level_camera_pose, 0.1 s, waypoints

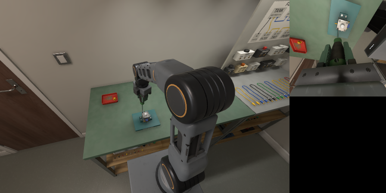R -14 481 442, 0 100 0, 64 0 -77, 31. Base. Head -15 47. Camera 715, 0 73 68, 100 0 0
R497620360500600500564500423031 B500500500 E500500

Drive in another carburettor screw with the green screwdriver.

R496621360500600500516500401024 E502499
